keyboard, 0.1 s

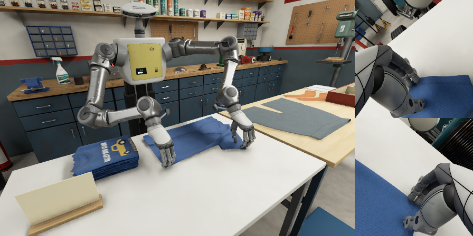R -57 432 556, 1 100 -1, 51 -1 -86, 30, tips 15 28 135, 25 74 135, 6 74 136, -11 74 131. L 280 431 666, 1 100 -1, -51 1 86, 30, tips 15 -28 134, 25 -74 135, 7 -74 135, -11 -74 131. Base. Camera 450, -1 41 91, 100 3 0

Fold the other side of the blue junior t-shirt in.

R> f1 L> f1
